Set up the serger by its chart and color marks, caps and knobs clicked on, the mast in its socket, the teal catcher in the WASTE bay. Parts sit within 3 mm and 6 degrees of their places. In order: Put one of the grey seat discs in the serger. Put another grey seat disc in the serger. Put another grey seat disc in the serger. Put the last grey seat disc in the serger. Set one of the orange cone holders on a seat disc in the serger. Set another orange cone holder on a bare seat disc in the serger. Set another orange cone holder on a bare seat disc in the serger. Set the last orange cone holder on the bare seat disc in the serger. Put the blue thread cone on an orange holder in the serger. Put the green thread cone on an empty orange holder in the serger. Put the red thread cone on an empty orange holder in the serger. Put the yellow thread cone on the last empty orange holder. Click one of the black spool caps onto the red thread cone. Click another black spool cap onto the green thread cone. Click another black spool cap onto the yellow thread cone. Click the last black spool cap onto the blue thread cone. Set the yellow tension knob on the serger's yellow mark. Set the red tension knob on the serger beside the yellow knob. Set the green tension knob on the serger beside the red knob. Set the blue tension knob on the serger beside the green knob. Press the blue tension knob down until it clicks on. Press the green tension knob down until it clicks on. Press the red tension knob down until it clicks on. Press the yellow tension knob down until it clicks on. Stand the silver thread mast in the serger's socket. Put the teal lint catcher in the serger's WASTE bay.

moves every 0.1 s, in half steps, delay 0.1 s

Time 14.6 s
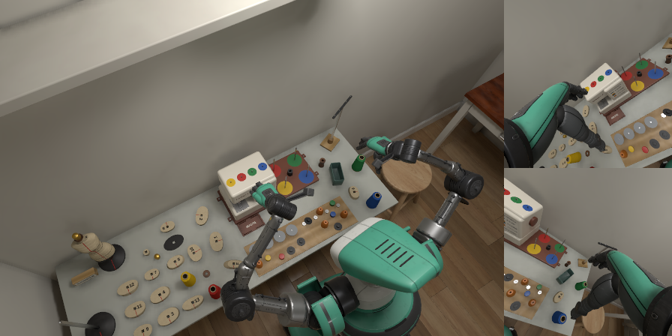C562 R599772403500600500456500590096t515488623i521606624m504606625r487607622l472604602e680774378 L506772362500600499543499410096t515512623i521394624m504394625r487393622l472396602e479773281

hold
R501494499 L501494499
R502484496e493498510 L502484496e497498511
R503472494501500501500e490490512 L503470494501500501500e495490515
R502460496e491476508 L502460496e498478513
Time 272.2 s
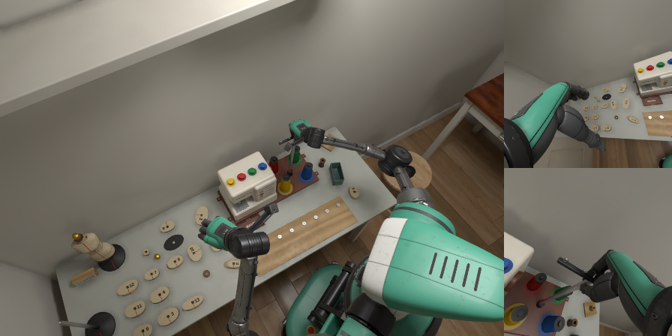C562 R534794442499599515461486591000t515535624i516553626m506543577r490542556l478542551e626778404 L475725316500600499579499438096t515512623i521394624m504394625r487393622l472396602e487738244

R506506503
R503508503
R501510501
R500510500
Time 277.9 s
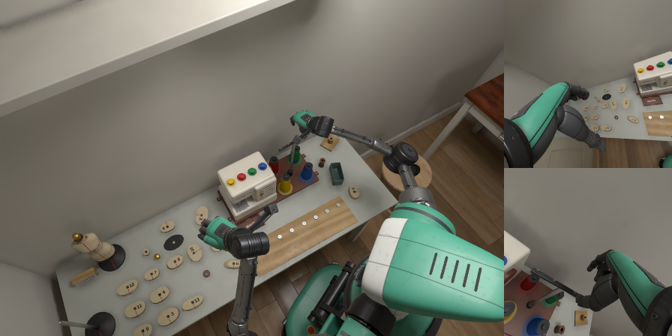C562 R539784448497599516446485583039t515510624i515584625m506543574r490540566l478539560e630774405 L475725316500600499579499438096t515512623i521394624m504394625r487393622l472396602e487737244

R538490552497468503500
R531510550497466503500
R527524552498464504500
R524534549497464506500
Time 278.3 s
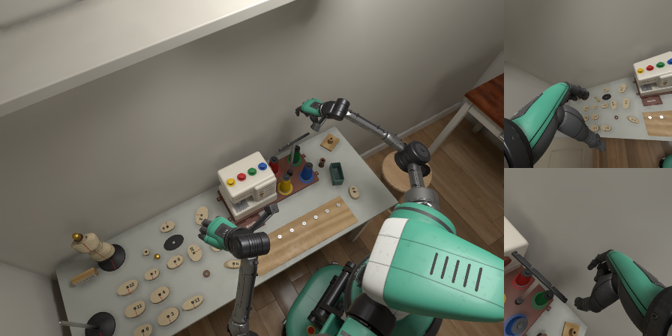C562 R546784459491599513427485567044t515506624i515587625m506543574r490540566l478539560e639771404 L475725316500600499579499438096t515512623i521394624m504394625r487393622l472396602e488737244

R523542544497466506500
R520548539498466504500
R520552533498464504500
R523558525497464506500
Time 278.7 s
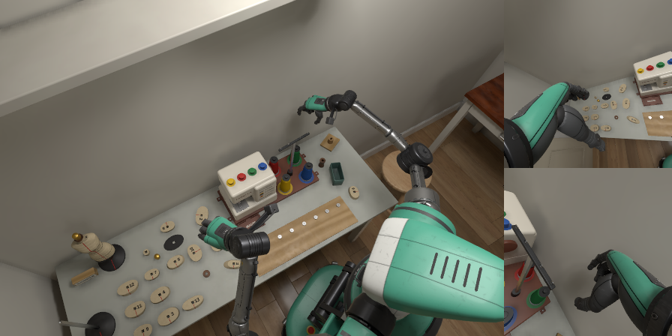C562 R550793468484598508413482546044t515506624i515587625m506543574r490540566l478539560e642773403 L475724316500600499579499438096t515512623i521394624m504394625r487393622l472396602e487737244

R529560519497464506500
R534566509497464506500
R540568501497464506500
R546572490494464505500
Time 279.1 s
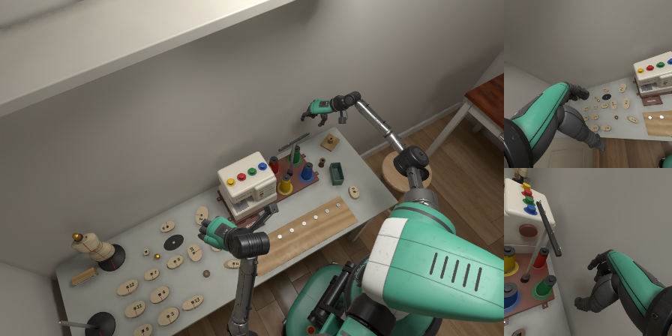C562 R556806471479598501405479522044t515506624i515587625m506543574r490540566l478539560e640777403 L475725316500600499579499438096t515512623i521394624m504394625r487393622l472396602e487737244

R553574480494464505500
R559574469494468505500e523516489
R563572459494474505500
R566568454494480505500
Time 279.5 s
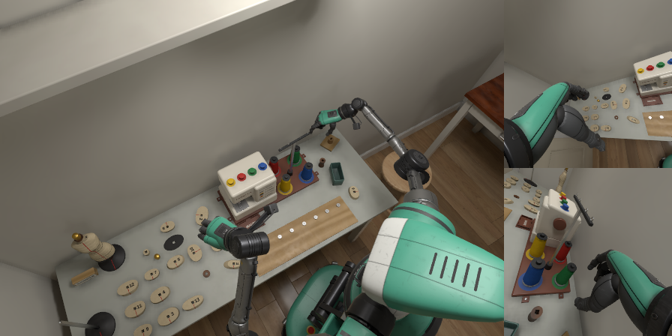C562 R568823466475596491403475499044t515506624i515587625m506543574r490540566l478539560e642782401 L475725316500600499579499438096t515512623i521394624m504394625r487393622l472396602e487738244

R565562447493484504500
R565558441493490504500
R564556440493494504500
R563552438494496503500
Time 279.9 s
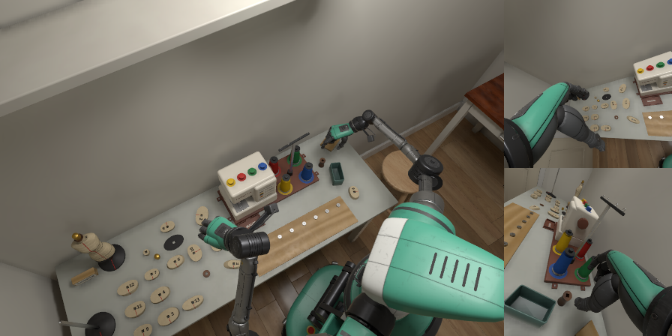C562 R582836454472595485405471491044t515506624i515587625m506543574r490540566l478539560e654784396 L475724316500600499579499438096t515512623i521394624m504394625r487393622l472396602e488738244

R558548439496498501500
R545540449
R534532460497500500500e530502477
R519520476e516512482
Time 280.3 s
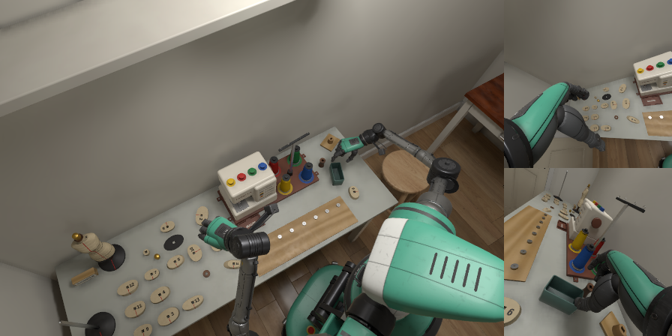C562 R593845443471594483405469491044t515506624i515587625m506543574r490540566l478539560e667779390 L475724316500600499579499438096t515512623i521394624m504394625r487393622l472396602e487738244

hold
hold
hold
hold
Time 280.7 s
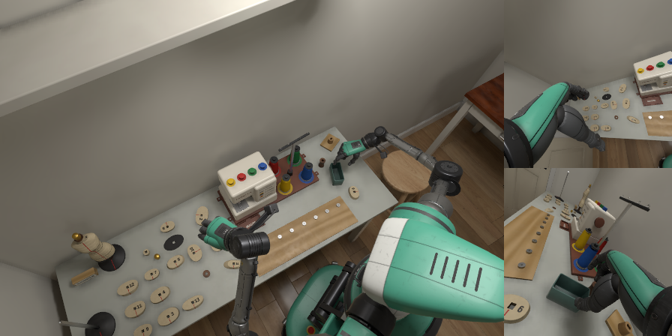C562 R595847441471594482405469491044t515506624i515587625m506543574r490540566l478539560e669781388 L475725316500600499579499438096t515512623i521394624m504394625r487393622l472396602e487737244

R500520497
R499542496500502500500
R496558493
R492562491500502500500
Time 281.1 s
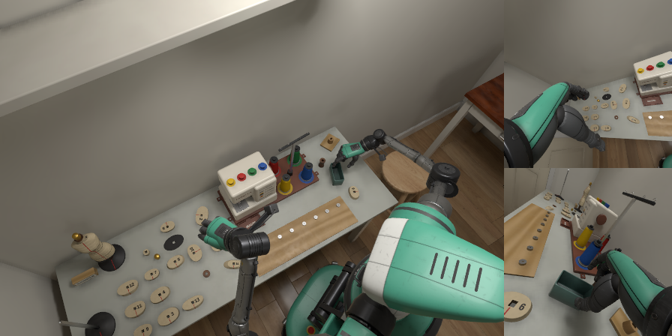C562 R595853441471594482405469492044t515506624i515587625m506543574r490540566l478539560e668784387 L475724316500600499579499438096t515512623i521394624m504394625r487393622l472396602e487737244

R489554491
R490540493
R494522497
hold
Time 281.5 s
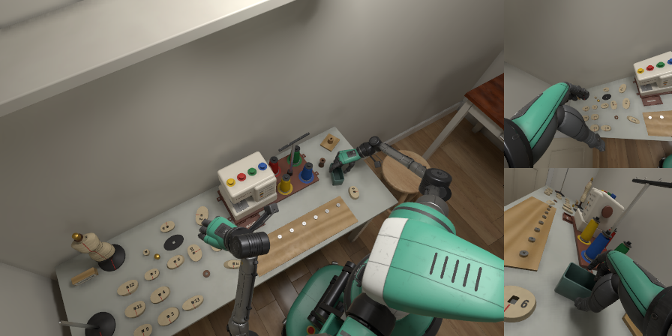C562 R592863439471594482405469492044t515506624i515587625m506543574r490540566l478539560e664792386 L475725316500600499579499438096t515512623i521394624m504394625r487393622l472396602e487737244

R500500500
hold
Rt500505500i500496500
Rt500510500i500491500
Rt500513500i500487500
Rt500511500i500488500
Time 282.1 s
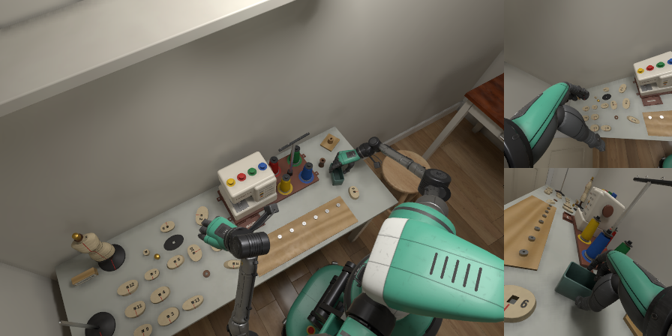C562 R592864439471594482405469492037t515511624i515583625m506543574r490540566l478539560e664792386 L475725316500600499579499438096t515512623i521394624m504394625r487393622l472396602e487737244

Rt500499500i500499500
Rt501505499i501493499m500500498r500500499l500501499
Rt501512498i501487498m501500497r500500497l501500497
Rt501515498i501486498m501500497l501501497
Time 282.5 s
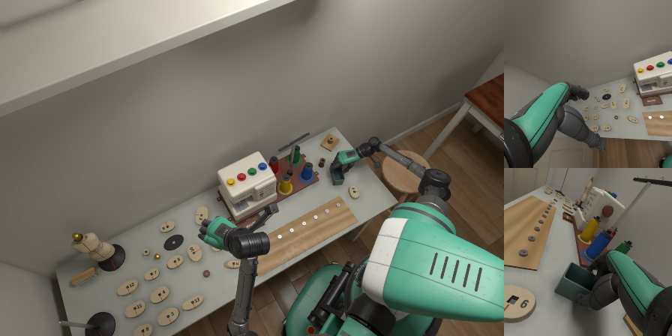C562 R592864439471594482405469492032t515514624i515578625m506543574r490540566l478539559e664792386 L475725316500600499579499438096t515512623i521394624m504394625r487393622l472396602e487737244

R500496500t501517498i502484498m500500497r500500497
R499476499m500500497r500500497l501500498
R496450496m500500497l500500498e524460508
R486424485500492500500i501484497m500500497r500500497l500500498
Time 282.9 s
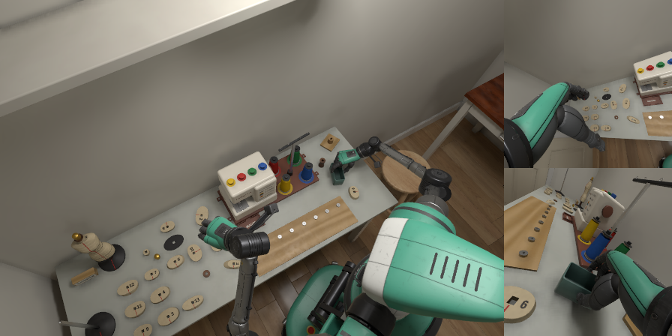C562 R592862439471594483405469492030t515515624i516577625m506543569r490540562l479540556e665791386 L475725316500600499579499438096t515512623i521394624m504394625r487393622l472396602e487737244

R473410471499484501500
R460410455500480503500m500500497r500501497l500501498
R452418443500478503500
R444428438498480504500e505470506
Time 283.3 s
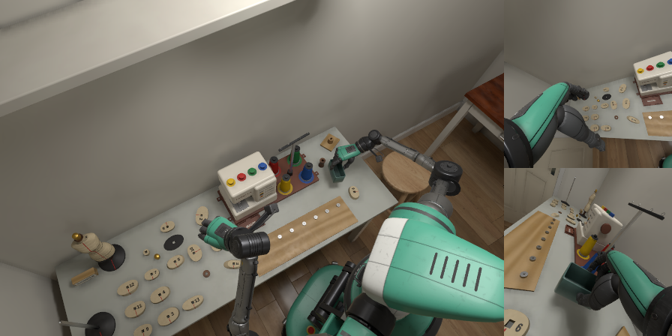C562 R587844433472594480407468483030t515515624i515577625m506543566r490540559l479540554e670780388 L475724316500600499579499438096t515512623i521394624m504394625r487393622l472396602e487738244

R438438435498482504500t501517497m500501498r500501498l500501498e500474508
R434448433498488504500e497480508
R430456432500494506500e493484510
R424464431500500506500m500501499r499502499e491482511
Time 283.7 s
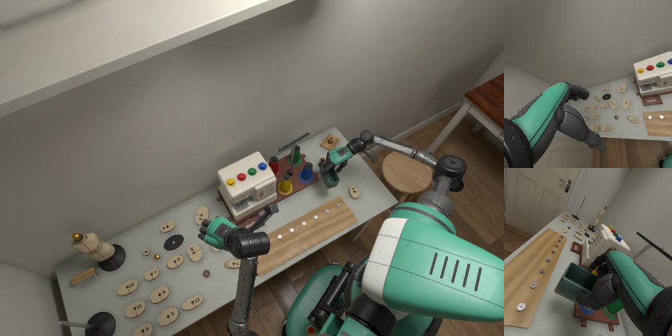C562 R576832421473593477410467472030t515515624i515577625m506544564r490541557l478541552e670774390 L475725316500600499579499438096t515512623i521394624m504394625r487393622l472396602e487738244

R420472433498506507500e487490512
R414482435500516508500e484498512
R411492441500524508500e484510509
R414502447500530508500e481528507
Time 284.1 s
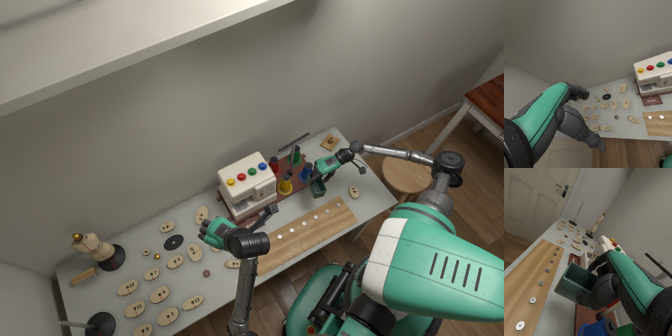C562 R557824404468592477410463475031t515515624i515577625m506545563r490543556l478542551e668770392 L475725316500600499579499438096t515512623i521394624m504394625r487393622l472396602e487738244

R416506452500534508500e474534508
R430508461500532508500
R444506470498528507500
R454508475500524506500
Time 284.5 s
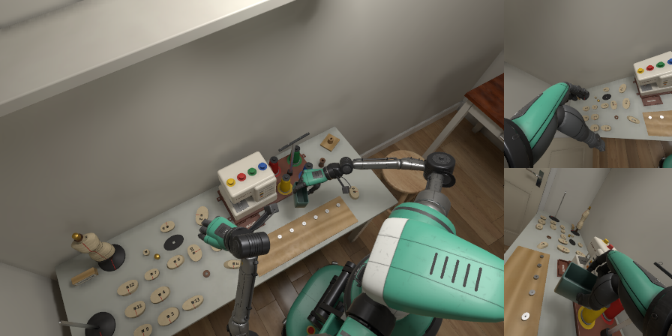C562 R540825394460590485409459496031t515515624i515577625m506545563r489543556l478542551e662776394 L475724316500600499579499438096t515512623i521394624m504394625r487393622l472396602e487737244

R453510473500526506500e475562491
R450514473500530506500
R448516475500532506500
R447518479500536506500
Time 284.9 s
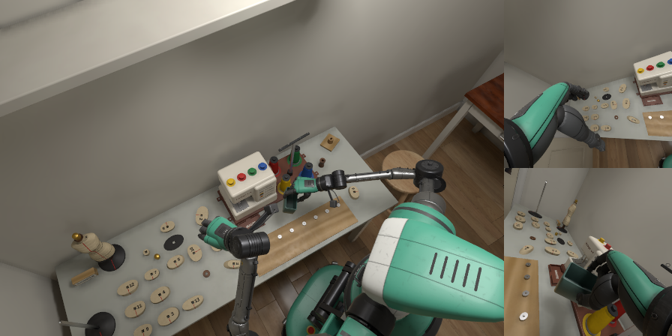C562 R529828388455589492411456513031t515515624i515577625m506545563r489543556l478542551e657790392 L475725316500600499579499438096t515512623i521394624m504394625r487393622l472396602e487738244

R445520477500540506500
R445522477500540506500
R445526477500540506500
R448528477500540503500
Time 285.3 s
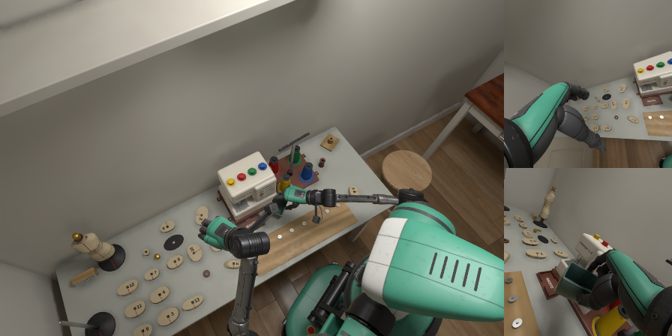C562 R519831384451587502419453534031t515515624i515577625m506545563r489543556l478542551e645816374 L475724316500600499579499438096t515512623i521394624m504394625r487393622l472396602e487738244

R448530477500538503500
R447532479498538504500e425538403
R445536477498538504500e424522426
R444538479500538503500e425508453
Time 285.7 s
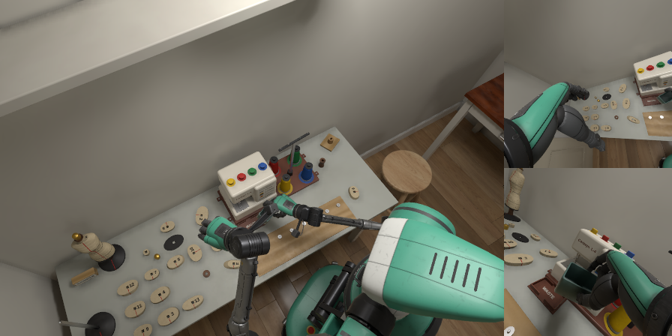C562 R506838380451586516435452559031t515515624i515577625m506545563r489543556l478542551e629829352 L475724316500600499579499438096t515512623i521394624m504394625r487393622l472396602e487738244

R443544480501536504500e423498474
R440550483501534504500e421490489
R445552483500528503500e425486502
R458548488500514503500e447486514
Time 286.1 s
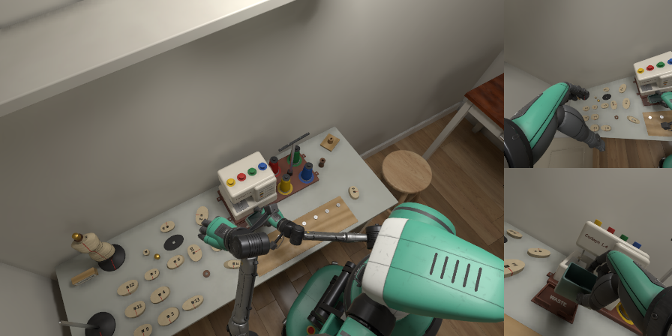C562 R494848376455585529455451574031t515515624i515577625m506545563r489543556l478542551e612829345 L475724316500600499579499438096t515512623i521394624m504394625r487393622l472396602e487737244

R475538494e470488518
R492520500e488494511
Re498498504
hold
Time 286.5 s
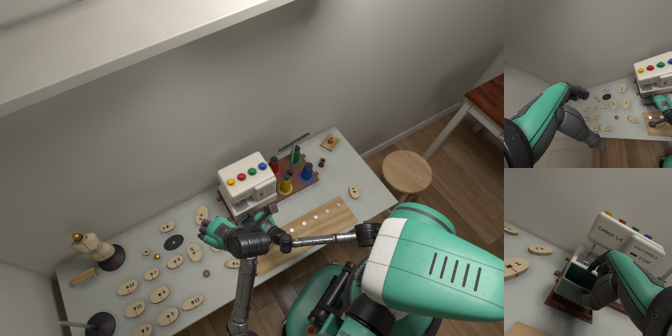C562 R487856374456584532460450577031t515515624i515577625m506545563r489543556l478542551e604827348 L475724316500600499579499438096t515512623i521394624m504394625r487393622l472396602e487737244

hold
R501502501499502499500
R500506503496502498500e496498507
R500508503494502497500e494496514
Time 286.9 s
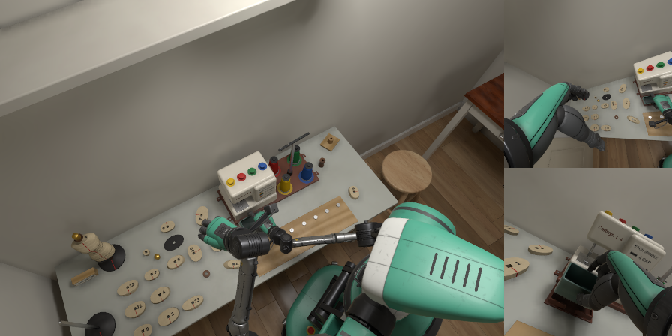C562 R487856374456584531460451578031t515515624i515577625m506545563r489543556l478542551e604827348 L475725316500600499579499438096t515512623i521394624m504394625r487393622l472396602e487737244

R501508504493502496500e495494515
R503506503493502496500e497496511
R504504502
R506504500497500497500
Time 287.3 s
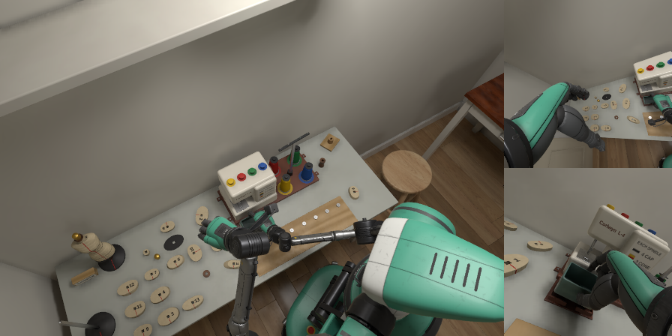C562 R487858375459587528460455580031t515515624i515577625m506545563r489543556l478542551e603826350 L475724316500600499579499438096t515512623i521394624m504394625r487393622l472396602e487737244

R501504501496500496500
R497504503495500494500
R496502504493500493500
R497502503493500493500
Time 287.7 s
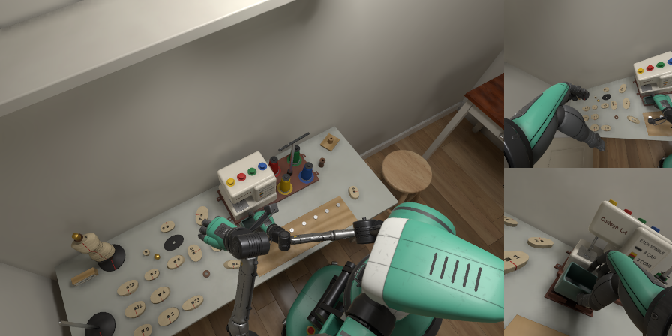C562 R488859375462589525459459582030t515516624i515576625m506545563r489543556l478542551e603826351 L475725316500600499579499438096t515512623i521394624m504394625r487393622l472396602e487738244

R497502503493500493500
R496502504495500494500
R496502504495500494500
R496504504495500491500
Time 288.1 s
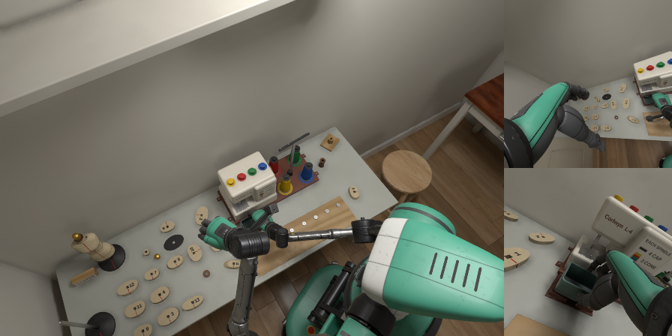C562 R487860375466592521457465583030t515516624i515576625m506545563r489543556l478542551e600825351 L475725316500600499579499438096t515512623i521394624m504394625r487393622l472396602e487738244

R496504504495500491500
R496504504493500493500
R500500500500500500500
R503500500501500501500
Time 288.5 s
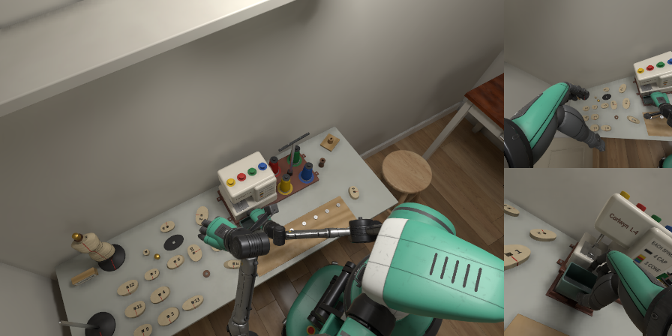C562 R486860376471594517455471585030t515516624i515576625m506545563r489543556l478542551e598824351 L475724316500600499579499438096t515512623i521394624m504394625r487393622l472396602e487738244

hold
hold
hold
hold
R501500501499500499500
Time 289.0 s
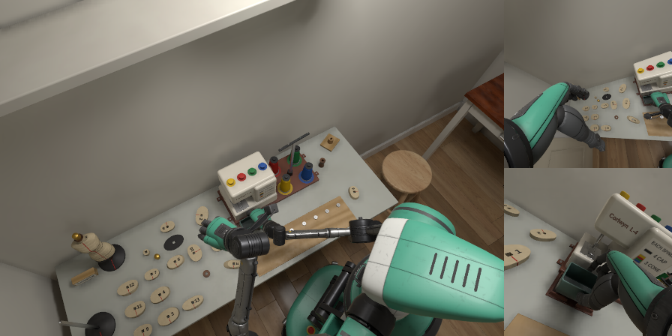C562 R486860376471594518455470584030t515516624i516576625m506545563r489543556l478542551e598824351 L475725316500600499579499438096t515512623i521394624m504394625r487393622l472396602e487738244

R500502503496500496500
R501502504492500494500e493494513
R500502506492500494500e492490521
R500504506492500494500
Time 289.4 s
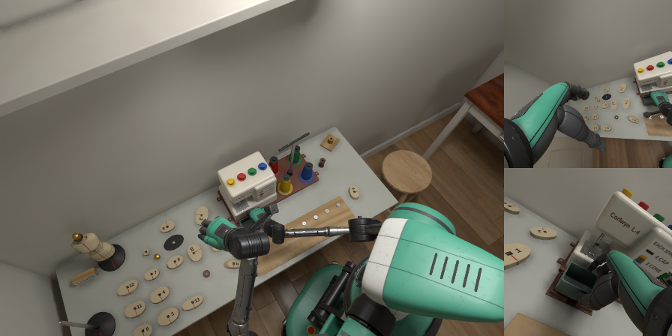C562 R486860376473595514454475585030t516516624i516576625m506545563r489543556l478542551e597823352 L475725316500600499579499438096t515512623i521394624m504394625r487393622l472396602e487738244

R500504506492500494500
R500506506490500495500
R500506506490500495500t499516498
R500500500501500499500
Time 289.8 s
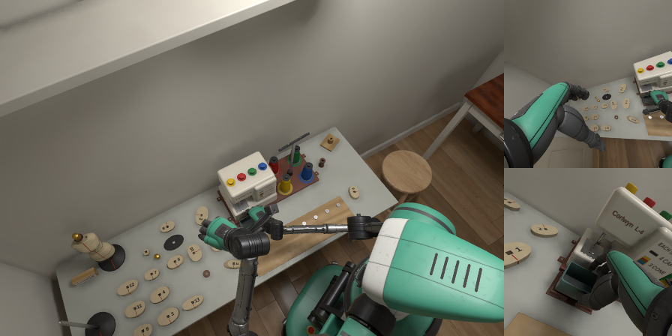C562 R486860377476597508453481587030t516516624i516575625m506545563r489543556l478542551e596822354 L475724316500600499579499438096t515512623i521394624m504394625r487393622l472396602e487738244

R501500499
R501502499501500501500
hold
hold
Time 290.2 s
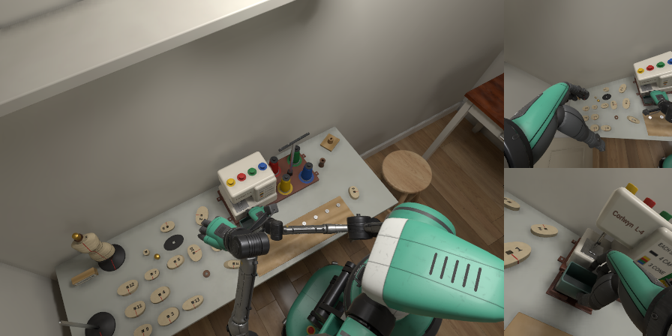C562 R486860376476597509454480586030t516516624i516575625m506545563r489543556l478542551e596822353 L475725316500600499579499438096t515512623i521394624m504394625r487393622l472396602e487738244

hold
R501490501497500497500
R503478500e498494516
R500472500e498492521
R500474500e498492518
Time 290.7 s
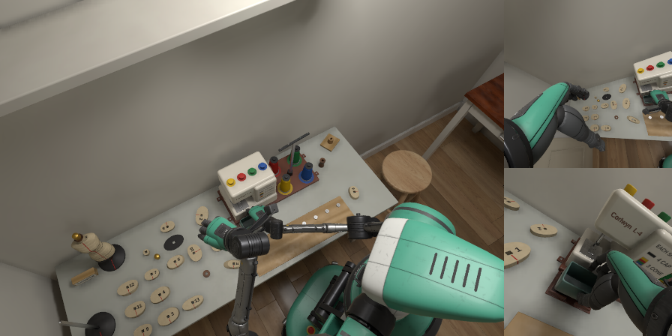C562 R487859376478597508453482587030t515516624i515576625m506545563r489543556l478542551e595821355 L475725316500600499579499438096t515512623i521394624m504394625r487393622l472396602e487738244

R500484500e500494511
hold
hold
hold
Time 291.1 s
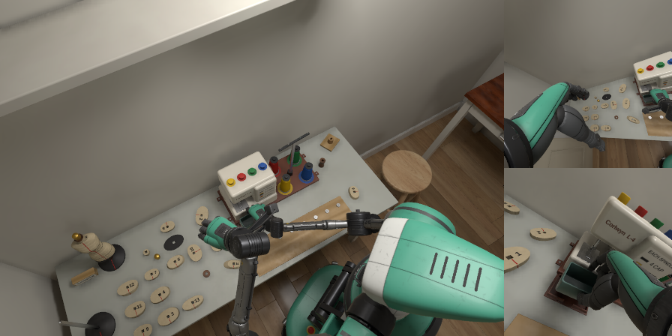C562 R486855376477597508453482587030t514516624i515576625m506545563r489543556l478542551e595820357 L475724316500600499579499438096t515512623i521394624m504394625r487393622l472396602e487737244

R501502499500502503500
R502506496503502506500
R500508494504502507500
R500508497503502509500
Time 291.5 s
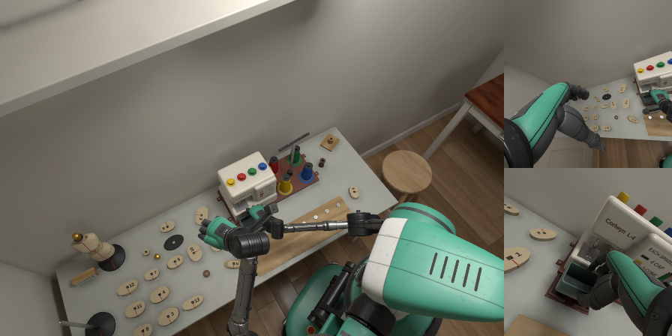C562 R486856376475596509455480587030t514516624i515576625m506545563r489543556l478542551e596821357 L475725316500600499579499438096t515512623i521394624m504394625r487393622l472396602e487737244

R502510496503502509500
R502510496504504507500
R502508496504502507500
R504506496503502506500t501517497
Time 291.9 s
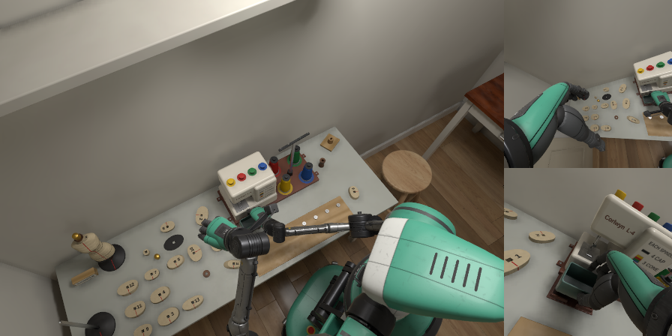C562 R486858375470594512458475587030t514516624i515576625m506545563r489543556l478542551e597822356 L475725316500600499579499438096t515512623i521394624m504394625r487393622l472396602e487737244

R507504496
R509502497497500500500
R506502500497500497500
R500504503496500496500
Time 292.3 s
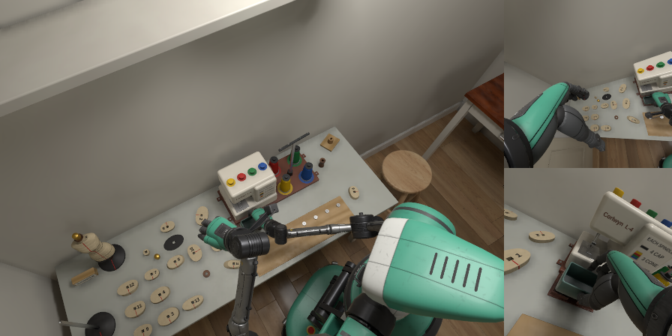C562 R488859375468594512459475588030t514516624i515576625m506545563r489543556l478542551e599823355 L475725316500600499579499438096t515512623i521394624m504394625r487393622l472396602e487737244

R496504501495500494500
R497504503493500493500t503516498
R497502503493500493500
R497504503495500491500
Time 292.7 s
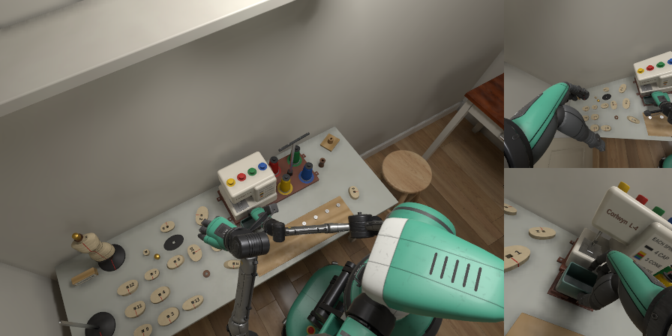C562 R487860375473596509458480588030t514516624i516576625m506545563r489543556l478542551e598822355 L475725316500600499579499438096t515512623i521394624m504394625r487393622l472396602e487737244

R496504504495500491500
R494502503493500493500
R494502503493500493500
R494502503495500494500
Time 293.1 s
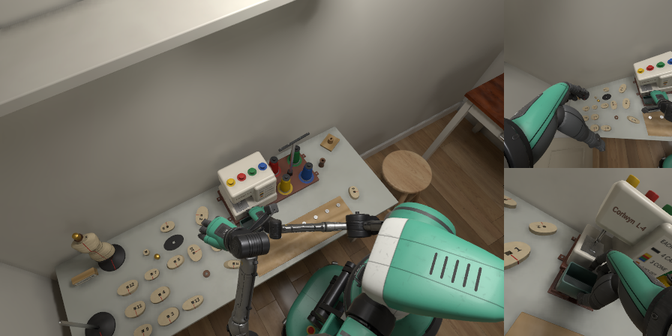C562 R486861376478598504456487589030t515516625i516576625m506545563r489543556l478542551e594821355 L475725316500600499579499438096t515512623i521394624m504394625r487393622l472396602e487737244

R496502504495500494500
R496502504493500493500
R496504504
R496508504
